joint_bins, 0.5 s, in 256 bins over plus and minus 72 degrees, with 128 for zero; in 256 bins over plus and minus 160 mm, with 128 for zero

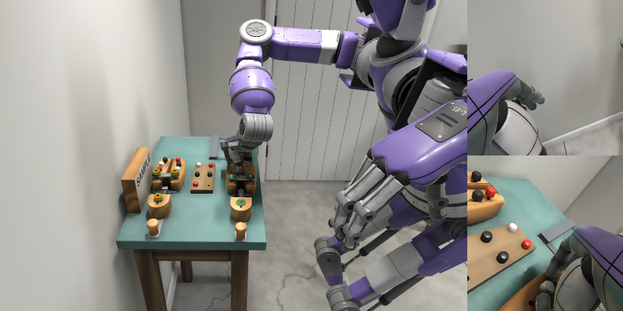R joints 127 13 -121 110 -105 99 -15, 450 -93 36, 3 -6 -100, 38 -92 6, 14, tips 17 27 106, 18 67 108, 7 44 66, -10 42 59. L joints 130 120 -54 128 102 -93 21, 269 441 332, 0 0 -100, -98 -18 0, 96, tips 15 12 123, 21 -106 124, 4 -106 125, -13 -107 122. Torso joints 369. Base. Camera 438 709 573, 1 -85 -52, -100 -1 0

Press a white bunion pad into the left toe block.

129 128 129 124 129 128 123 45 128 128 128 128 127 128 128 127 132 128 127 132 128 128 128 128 128 128 128 255 128 128 128 128 128 128 128 128 128 128 128 128 128 128 128 128
